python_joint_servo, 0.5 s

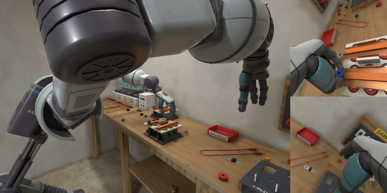R joints 59 118 -21 103 115 -54 2, 583 -636 312, 0 0 -100, 100 0 0, 119, tips 21 -14 152, 30 130 154, 6 130 155. L joints 142 28 -109 105 94 -41 14, 704 -102 111, 1 1 -100, -45 89 1, 12, tips 19 -42 152, 34 -80 154, 8 -70 152. Torso joints 346. Base. Camera -55 -834 464, 60 77 -20, 78 -62 -3
right.servo_j([1.023, 2.065, -0.365, 1.795, 2.008, -0.946, 0.037])
right.gripper.move(0.119)
right.move_thumb(0.021, -0.014, 0.152)
right.move_index(0.030, 0.130, 0.154)
right.move_middle(0.006, 0.130, 0.155)
left.servo_j([2.475, 0.492, -1.904, 1.835, 1.645, -0.712, 0.247])
left.gripper.move(0.012)
left.move_thumb(0.019, -0.042, 0.152)
left.move_index(0.034, -0.080, 0.154)
left.move_middle(0.008, -0.070, 0.152)
torso.move(0.346)
base.move(0.000, 0.000, 0.000)

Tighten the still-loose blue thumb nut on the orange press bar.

right.servo_j([1.027, 2.065, -0.371, 1.797, 2.008, -0.945, 0.037])
left.servo_j([2.193, 0.451, -1.565, 1.596, 2.033, -1.097, -0.754])
left.gripper.move(0.001)
left.move_thumb(0.020, -0.061, 0.146)
left.move_index(0.032, -0.063, 0.150)
left.move_middle(0.009, -0.070, 0.151)
torso.move(0.347)
base.move(0.000, 0.000, -0.001)
